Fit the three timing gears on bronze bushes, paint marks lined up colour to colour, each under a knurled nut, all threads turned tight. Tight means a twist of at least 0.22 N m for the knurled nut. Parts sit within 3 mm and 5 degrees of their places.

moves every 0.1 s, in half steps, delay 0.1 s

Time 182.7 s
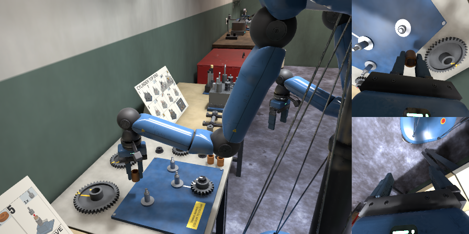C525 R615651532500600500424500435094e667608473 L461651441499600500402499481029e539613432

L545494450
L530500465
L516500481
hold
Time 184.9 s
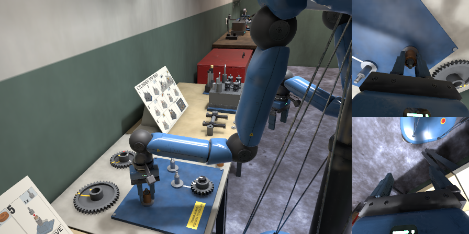C525 R615651532500600500424500435094e667608473 L469666433500600500402500481029e548615430

hold
hold
hold
L500490500500500500515
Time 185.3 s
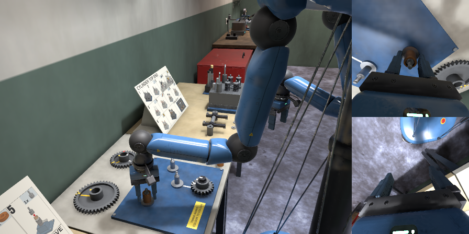C525 R615651532500600500424500435094e667608473 L469667433500600500402500481043e548615430

L500472500
L502448502
L504424503500498500500
L523430517500496500500
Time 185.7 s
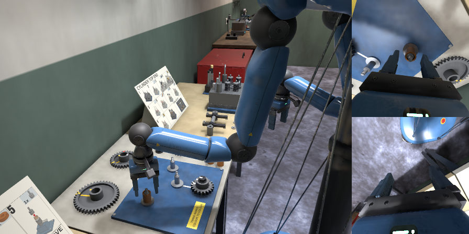C525 R615651532500600500424500435094e667608473 L469658433500600500402500481058e548615430

L553460541500496500500
L574488556500496498500
L583502562500494498500
L583508562500494500500
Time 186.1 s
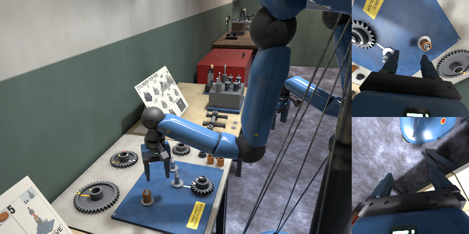C525 R615651532500600500424500435094e667608473 L481651442500600500403500478058e555615431

L581510562500496500500
L581510562500496498500
L581510562502494498500
L581510562502494500500
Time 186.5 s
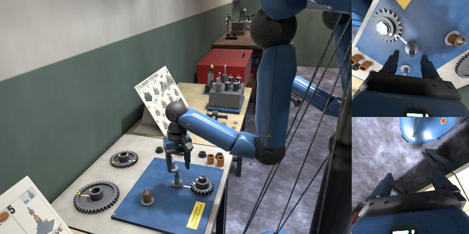C525 R615651532500600500424500435094e667608473 L501653458500600499404499473058e571615425

L581510564500496500500
L581510564500496498500
L581510564502494498500
L583510564502494498500
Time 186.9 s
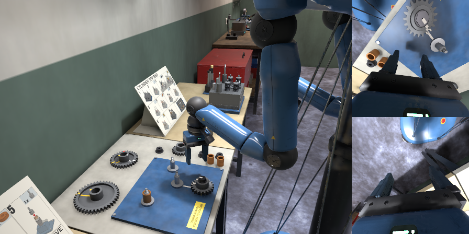C525 R615651532500600500424500435094e667608473 L517654470499600499405499470058e574614419

L581510564502494498500
L579510561
L578512559500496498500
L562520547500496498500
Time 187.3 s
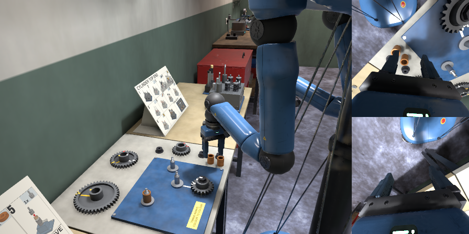C525 R615651532500600500424500435094e667608473 L537657486499600499406499466058e568614414

L535530530502496498500
L516528513
hold
hold
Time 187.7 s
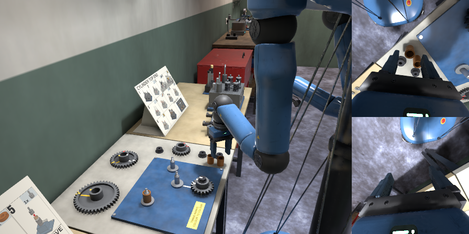C525 R615651532500600500424500435094e667608473 L542662490500600500406500465058e567614414

hold
hold
L502510500
L502522500
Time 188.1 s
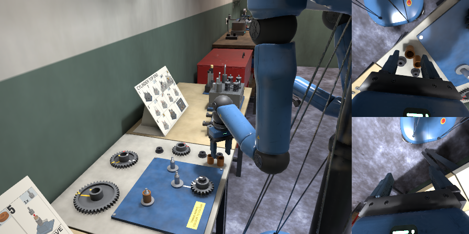C525 R615651532500600500424500435094e667608473 L542662490500600500406500465058e567614414

L502530500
L500534500
L500530500
L500522500
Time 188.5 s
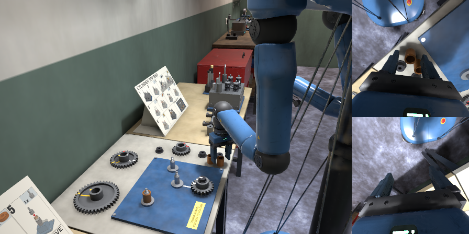C525 R615651532500600500424500435094e667608473 L542669490500600500406500465058e567614414

L500512500
L500504500
hold
L500498500500500500461
L500500500
hold
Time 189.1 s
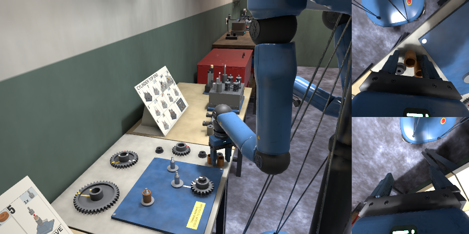C525 R615651532500600500424500435094e667608473 L542671490500600500406500465058e567614414

hold
hold
hold
hold
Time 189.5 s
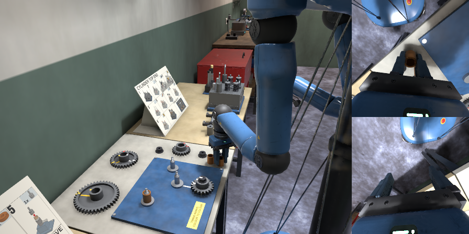C525 R615651532500600500424500435094e667608473 L542671490500600500406500465029e567614414

hold
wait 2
L500482500
L498462500
L493442496
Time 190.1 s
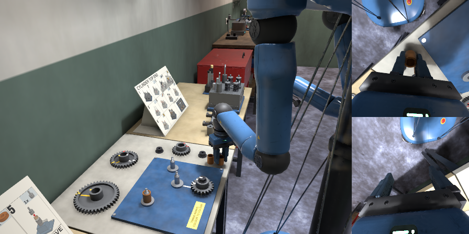C525 R615651532500600500424500435094e667608473 L542669490500600500406500465029e567614414

L484426489
L465430472
L443446458
L431468449
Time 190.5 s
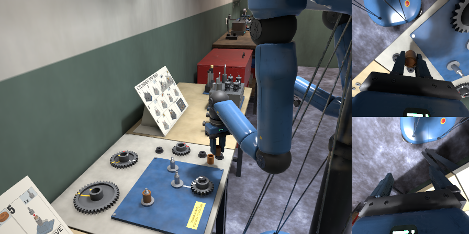C525 R615651532500600500424500435094e667608473 L534653484500600501406501465029e569614415

L424488444
L420496443
L418498442
L418500440
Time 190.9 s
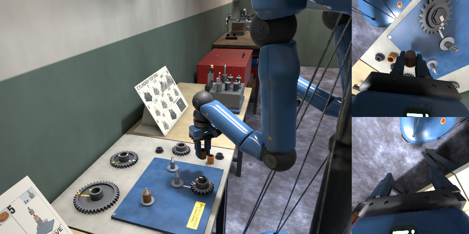C525 R615651532500600500424500435094e667608473 L519651473501600501406501465029e573614417

L420500441
L423498446
L429498449
L445500460
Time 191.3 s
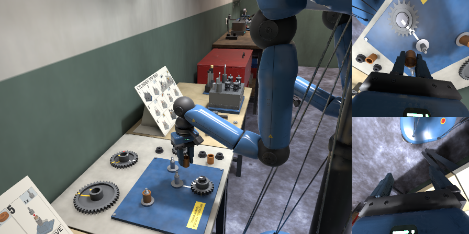C525 R615651532500600500424500435094e667608473 L500651459501600500406501465029e569615426

L462500474
L480500486
hold
hold
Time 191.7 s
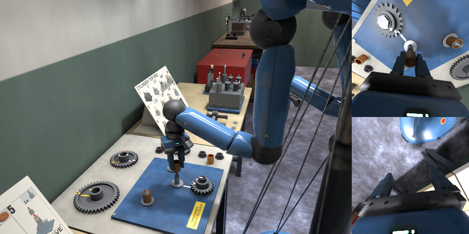C525 R615651532500600500424500435094e667608473 L495651455500600500406500465029e566615428

hold
L500510500
L500522500
L502528500
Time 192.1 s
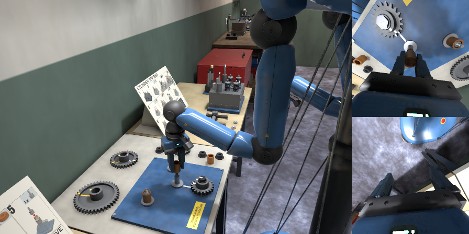C525 R615651532500600500424500435094e667608473 L495653455500600500406500465029e567615427

L502528502
L500528500
L500528500
L500528500
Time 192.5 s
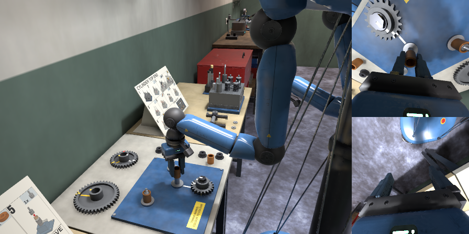C525 R615651532500600500424500435094e667608473 L495659455500600500406500465029e568615427

L500528500
L500526500
L500522500
L502514500
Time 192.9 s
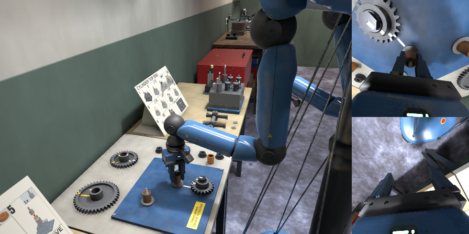C525 R615651532500600500424500435094e667608473 L495665455500600500406500465029e569615427

hold
hold
L500502500500500500514
hold
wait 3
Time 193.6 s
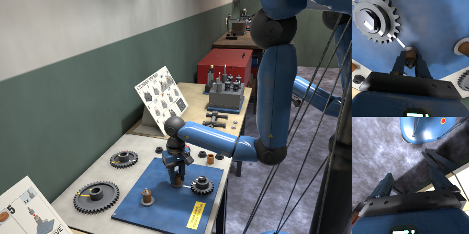C525 R615651532500600500424500435094e667608473 L495666455500600500406500465034e570615426

hold
L500490500500500500515
L500474500
L502452502500502500500
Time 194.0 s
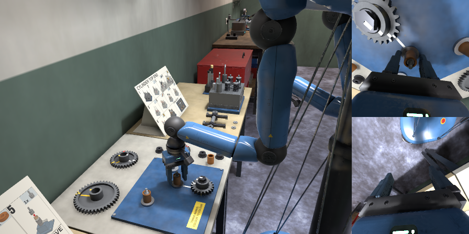C525 R615651532500600500424500435094e667608473 L495665455500600500406500465058e569615427

L502432502500504500500
L515436515500508500500
L537460540500512500500
L556488556498516500500
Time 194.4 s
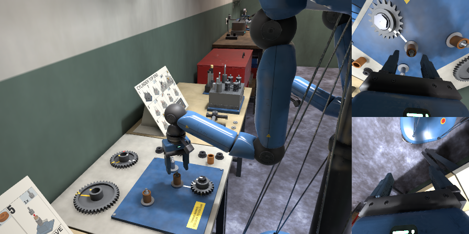C525 R615651532500600500424500435094e667608473 L497653457499600500405499468058e568615427

L564506564498516500500
L566516567500516498500
L564520568502516498500
L564522568502516498500
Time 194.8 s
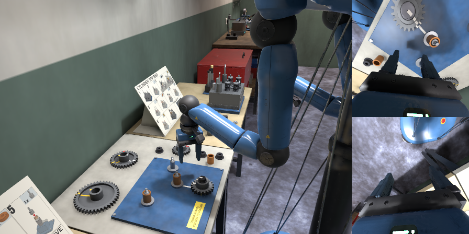C525 R615651532500600500424500435094e667608473 L512654473499600499402499481058e570615422

L564522566500516498500
L562520566500514500500
L561518563502514500500
L551518551502512498500
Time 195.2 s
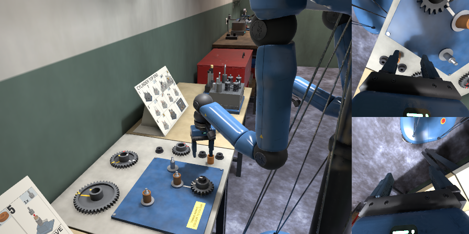C525 R615651532500600500424500435094e667608473 L526658487499600499400499493058e566615421

L534518535500508498500
L518514520500504498500
L506506509
hold
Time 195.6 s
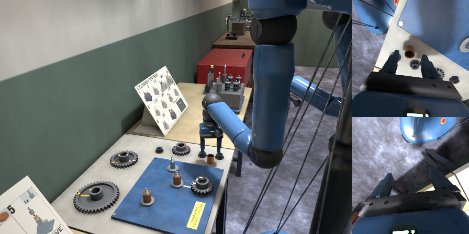C525 R615651532500600500424500435094e667608473 L532661494500600499400500498058e565615423

hold
hold
L500510498
L500522498
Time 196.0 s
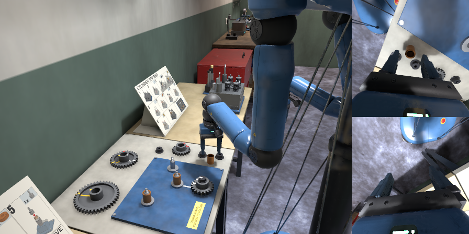C525 R615651532500600500424500435094e667608473 L532662494500600500400500498058e565615423

L500530498
L500536498502502500500
L500532500
L500522500
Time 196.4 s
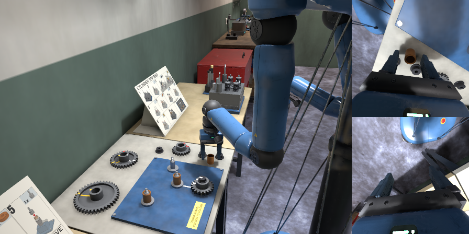C525 R615651532500600500424500435094e667608473 L532669494500600500400500499058e565615422

L500512500
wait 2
L500498500500500500461
hold
L500500500
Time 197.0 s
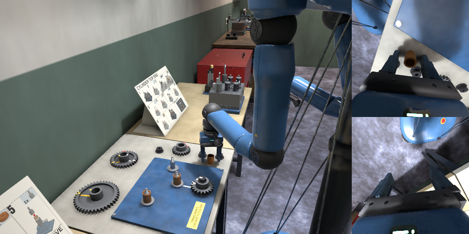C525 R615651532500600500424500435094e667608473 L532671494500600500400500499058e566615421

hold
hold
hold
hold
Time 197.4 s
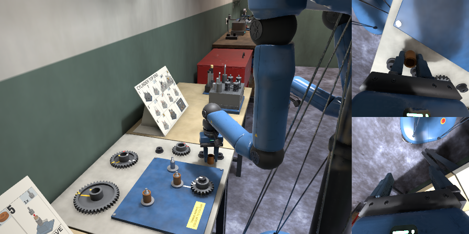C525 R615651532500600500424500435094e667608473 L532671494500600500400500499029e566615421

hold
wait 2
L498482500
L492462498
L475442493
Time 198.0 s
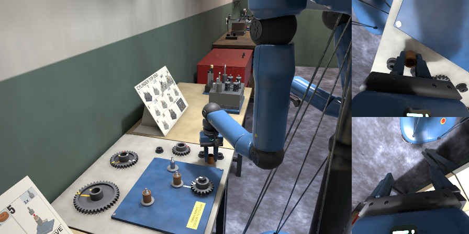C525 R615651532500600500424500435094e667608473 L532670494500600500400500499029e566615421

L454432484
L431440476
L416456471
L408470469
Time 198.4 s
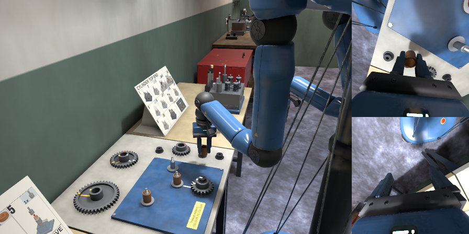C525 R615651532500600500424500435094e667608473 L520656490500600501400500499029e564616427

L404478468498498502500
L407484467
L412488470
L431494476
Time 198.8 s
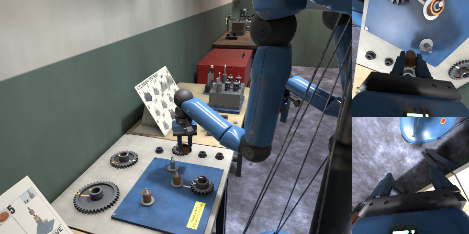C525 R615651532500600500424500435094e667608473 L502651483500600500400500498029e559615432

L454498484
L479500494
L495500497
hold
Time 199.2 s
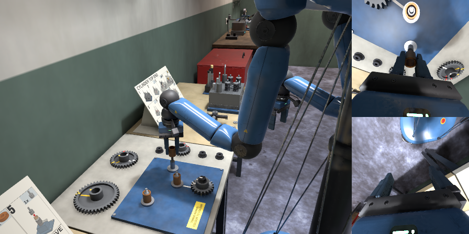C525 R615651532500600500424500435094e667608473 L491651480500600500400500498029e553615435

hold
L500510502
L500522502
L500528500
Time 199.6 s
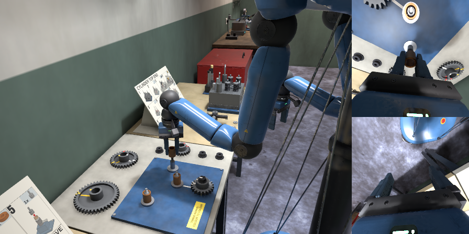C525 R615651532500600500424500435094e667608473 L491652480500600500400500498029e554615435

L500528500
L502528500
L502528500
L500528500
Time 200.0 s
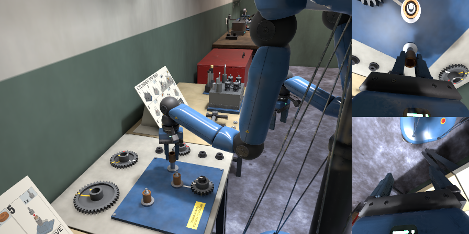C525 R615651532500600500424500435094e667608473 L491658480500600500400500498029e555615435

L500528500
L500526500
L500522500
L500512500
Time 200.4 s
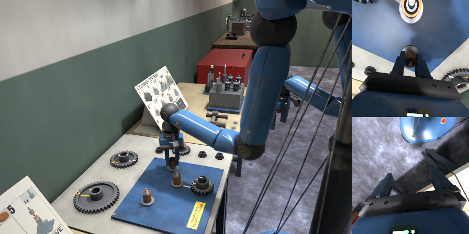C525 R615651532500600500424500435094e667608473 L491666480500600500400500498029e556615434

hold
hold
L502502500500500500514
hold
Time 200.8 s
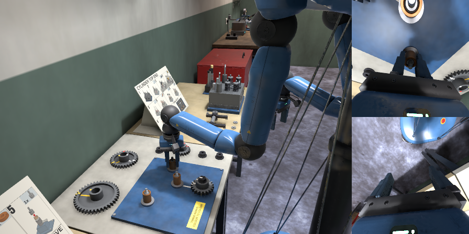C525 R615651532500600500424500435094e667608473 L491666480500600500400500498029e556615434

hold
hold
L500500500
hold
L500488500500500500527
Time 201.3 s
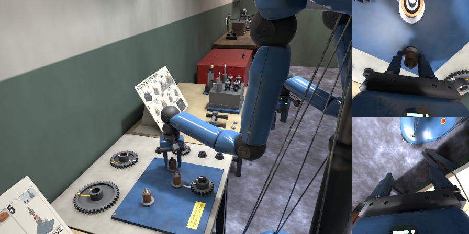C525 R615651532500600500424500435094e667608473 L491667480500600500400500498043e556615434

L500470500
L498448502500496500500
L493426505502488500500
L471434512502478500500
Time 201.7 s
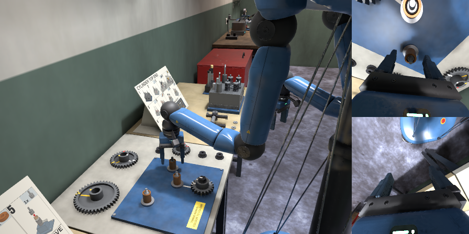C525 R615651532500600500424500435094e667608473 L491660480500600500400500497070e555615434

L438468526502470498500
L415498536502466498500
L406512540502466500500
L404516540504466503500
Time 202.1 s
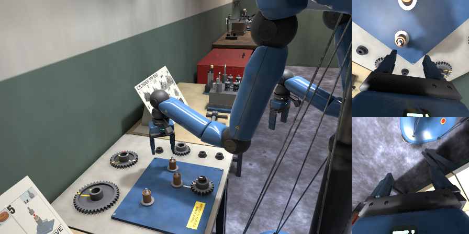C525 R615651532500600500424500435094e667608473 L479652485500600502403500476070e543613442

L406518540504466503500
L408518538504466503500
L406516538504466503500
L408516538504468503500
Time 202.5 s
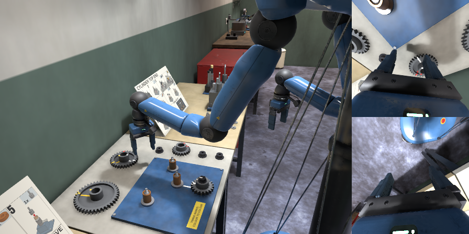C525 R615651532500600500424500435094e667608473 L455656495498600504414500448070e522603453

L411518537504468503500
L427518530502472502500
L449516522501480504500
L471512512501490504500
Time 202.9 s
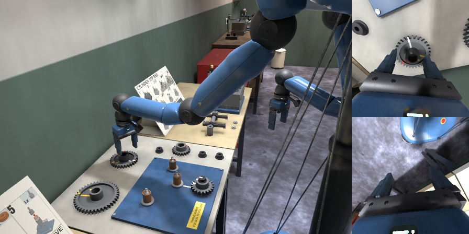C525 R615651532500600500424500435094e667608473 L439660502497600505427501432070e510593459

L489506504502496502500
hold
hold
hold
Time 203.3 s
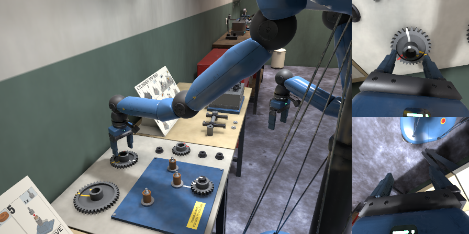C525 R615651532500600500424500435094e667608473 L435661503495600505430500428070e506589461

L500516500
L500532498
L500534498
L500530500
